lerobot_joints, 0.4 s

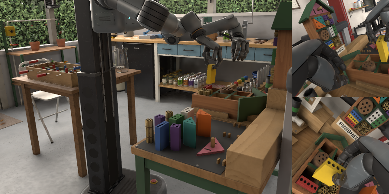R joints 62 35 -85 117 29 -97 109, 488 12 203, -1 -6 -100, 97 -23 0, 16, tips 16 30 124, 25 62 125, 6 63 124, -13 40 62. L joints 18 33 0 89 93 -78 -44, 570 204 210, -7 -53 -85, -52 74 -42, 10, tips 17 -34 123, 25 -60 124, 6 -60 125, -14 -60 121. Torso joints 785. Base. Camera 702 -1224 441, -38 88 -29, 92 39 -3
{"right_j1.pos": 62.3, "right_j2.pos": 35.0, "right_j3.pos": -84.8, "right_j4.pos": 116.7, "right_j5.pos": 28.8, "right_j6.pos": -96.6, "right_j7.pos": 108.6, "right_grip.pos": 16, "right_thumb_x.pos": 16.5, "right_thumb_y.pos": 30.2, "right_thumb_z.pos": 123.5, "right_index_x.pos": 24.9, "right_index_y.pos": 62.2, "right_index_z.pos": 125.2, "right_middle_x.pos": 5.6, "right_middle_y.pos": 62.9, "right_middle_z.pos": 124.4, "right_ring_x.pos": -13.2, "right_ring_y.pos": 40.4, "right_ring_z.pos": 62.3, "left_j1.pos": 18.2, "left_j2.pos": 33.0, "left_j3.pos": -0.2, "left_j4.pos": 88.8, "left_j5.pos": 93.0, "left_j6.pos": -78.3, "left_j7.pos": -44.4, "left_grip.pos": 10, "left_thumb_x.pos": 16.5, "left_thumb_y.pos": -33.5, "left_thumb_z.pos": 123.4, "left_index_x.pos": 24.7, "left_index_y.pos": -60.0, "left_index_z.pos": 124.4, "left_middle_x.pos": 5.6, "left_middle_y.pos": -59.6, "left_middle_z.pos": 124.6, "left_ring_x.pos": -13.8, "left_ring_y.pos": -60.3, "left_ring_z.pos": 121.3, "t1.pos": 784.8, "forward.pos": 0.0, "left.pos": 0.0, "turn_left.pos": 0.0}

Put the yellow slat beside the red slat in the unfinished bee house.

{"right_j1.pos": 63.3, "right_j2.pos": 31.2, "right_j3.pos": -86.2, "right_j4.pos": 113.2, "right_j5.pos": 28.9, "right_j6.pos": -96.3, "right_j7.pos": 109.9, "right_grip.pos": 1, "right_thumb_x.pos": 16.8, "right_thumb_y.pos": 34.4, "right_thumb_z.pos": 122.6, "right_index_x.pos": 24.9, "right_index_y.pos": 60.0, "right_index_z.pos": 124.4, "right_middle_x.pos": 5.6, "right_middle_y.pos": 61.1, "right_middle_z.pos": 123.6, "right_ring_x.pos": -13.1, "right_ring_y.pos": 40.3, "right_ring_z.pos": 62.8, "left_j1.pos": 18.2, "left_j2.pos": 33.0, "left_j3.pos": -0.2, "left_j4.pos": 88.8, "left_j5.pos": 93.0, "left_j6.pos": -78.3, "left_j7.pos": -44.4, "left_grip.pos": 10, "left_thumb_x.pos": 16.4, "left_thumb_y.pos": -33.6, "left_thumb_z.pos": 123.8, "left_index_x.pos": 24.5, "left_index_y.pos": -59.6, "left_index_z.pos": 125.3, "left_middle_x.pos": 5.6, "left_middle_y.pos": -60.4, "left_middle_z.pos": 125.0, "left_ring_x.pos": -14.2, "left_ring_y.pos": -60.2, "left_ring_z.pos": 121.3, "t1.pos": 784.5, "forward.pos": 0.0, "left.pos": 0.0, "turn_left.pos": 0.0}
